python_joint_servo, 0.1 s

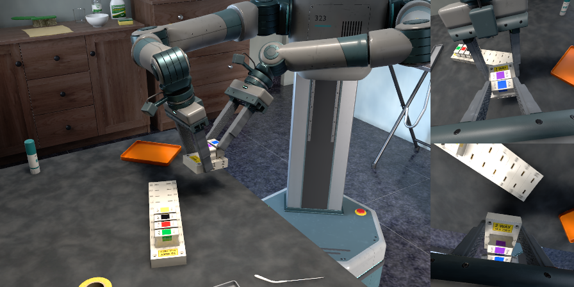R joints 82 50 -77 80 -82 98 80, 643 -372 87, -15 19 -97, -77 -64 -1, 70. L joints 93 -9 -98 89 -129 57 -117, 607 -332 124, 50 -52 -70, -76 -64 -7, 47. Torso joints 605. Camera 1624 -192 614, -89 -13 -44, -13 99 -1
right.servo_j([1.439, 0.877, -1.341, 1.388, -1.435, 1.717, 1.400])
right.gripper.move(0.070)
left.servo_j([1.623, -0.160, -1.718, 1.557, -2.259, 0.990, -2.049])
left.gripper.move(0.047)
torso.move(0.605)

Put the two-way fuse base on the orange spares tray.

right.servo_j([1.446, 0.868, -1.339, 1.372, -1.419, 1.735, 1.400])
right.gripper.move(0.060)
left.servo_j([1.588, -0.124, -1.696, 1.546, -2.227, 0.926, -2.063])
left.gripper.move(0.037)
